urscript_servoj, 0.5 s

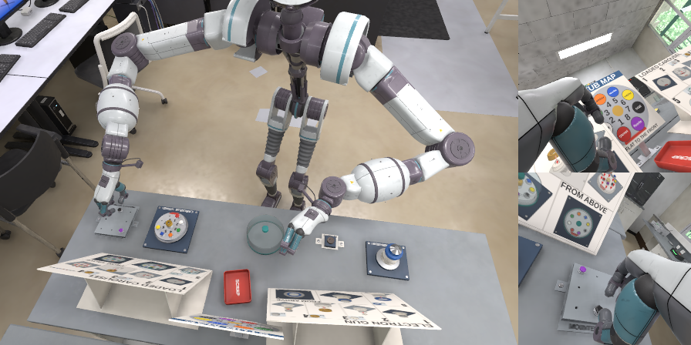R joints 76 68 -74 99 45 -48 48, 748 -434 44, 6 -2 -100, 100 -5 6, 12, tips 24 35 133, 26 81 135, 9 54 93. L joints 41 64 -44 125 -28 -40 88, 701 249 174, 76 -13 -64, -63 12 -77, 14, tips 24 -34 133, 26 -83 136, 9 -54 93. Torso joints 513. Camera 1058 344 1104, -53 -26 -81, -42 91 -2
servoj([1.3262, 1.1791, -1.2864, 1.7320, 0.7924, -0.8306, 0.8450]) # right
rq_move(229) # right
set_thumb([0.024, 0.035, 0.133]) # right
set_index([0.026, 0.081, 0.135]) # right
set_middle([0.009, 0.054, 0.093]) # right
servoj([0.7076, 1.1152, -0.7735, 2.1787, -0.4852, -0.6969, 1.5397]) # left
rq_move(224) # left
set_thumb([0.024, -0.034, 0.133]) # left
set_index([0.026, -0.083, 0.136]) # left
set_middle([0.009, -0.054, 0.093]) # left
set_torso([0.513])

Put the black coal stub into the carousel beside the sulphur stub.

servoj([1.2913, 1.1625, -1.2882, 1.7058, 0.7572, -0.7989, 0.8635]) # right
set_thumb([0.023, 0.035, 0.134]) # right
set_middle([0.009, 0.054, 0.092]) # right
set_thumb([0.024, -0.033, 0.133]) # left
set_index([0.025, -0.083, 0.135]) # left
